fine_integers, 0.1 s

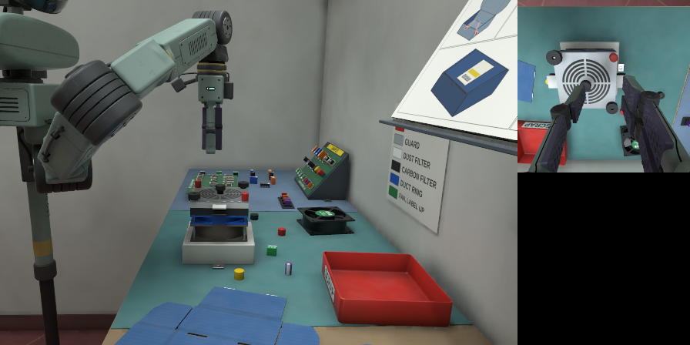R 546 15 239, 0 0 -100, 0 100 0, 45. Base. Camera 592 -880 366, 7 98 -21, 100 -6 3
54585,1530,23943,-17,31396,24,4518,0,0,0

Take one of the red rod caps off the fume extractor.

54585,1530,23943,-9,31385,-17,3360,-25,-9,1
